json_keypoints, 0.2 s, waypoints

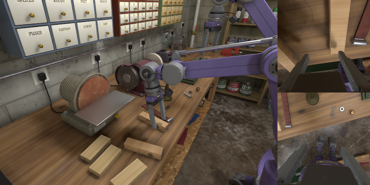R 407 71 332, 0 0 -100, 0 -100 0, 80. L 373 410 67, -25 -7 -97, 28 -96 0, 70. Camera -43 828 543, 71 -51 -49, -58 -81 1
{"right": {"points": [406.7, 70.9, 451.9, 406.8, 120.9, 331.9, 406.9, 20.9, 331.9]}, "left": {"points": [402.5, 418.8, 183.0, 385.1, 367.1, 67.0, 360.0, 453.6, 67.2]}}

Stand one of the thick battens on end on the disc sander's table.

{"right": {"points": [407.4, 70.9, 451.7, 407.4, 120.9, 331.7, 407.5, 20.9, 331.7]}, "left": {"points": [432.1, 410.8, 178.0, 414.3, 359.3, 62.0, 390.0, 445.9, 62.2]}}
